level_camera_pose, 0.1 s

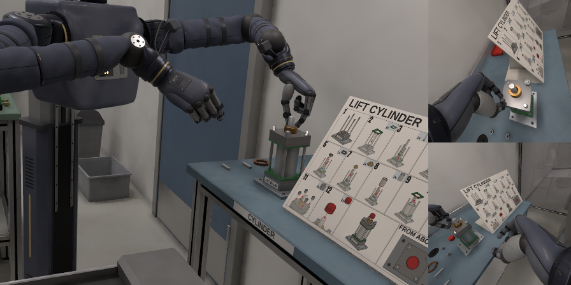R 16 221 1054, 48 71 52, 74 0 -68, 11, tips 15 28 124, 15 65 125, 6 43 74, -10 40 66, -21 39 59. L 228 257 1220, -9 98 -18, -90 -1 45, 0, tips 15 -36 124, 16 -58 125, 7 -44 66, -10 -41 58, -21 -40 53. Base. Camera 427, 2 26 97, 100 -9 0
R504555514548571552574500432011t500500500i500500500m500500500r500500500l500500500 L557564555491598482410499545000t500500500i500500500m500500500r500500500l500500500 B500500500

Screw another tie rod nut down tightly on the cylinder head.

R504555514548571552574500432012l499500500 L557564555485598486430500572000t502484494i503514495m500500498r500499498l500500499
